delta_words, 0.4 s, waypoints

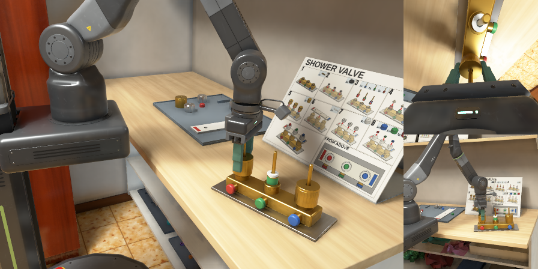R 105 381 751, 0 100 0, -48 0 -88, 46. Base. Camera 1258, 1 38 92, 100 -2 0

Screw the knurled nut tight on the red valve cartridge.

R down 1 cw 23 close 10 B500500500
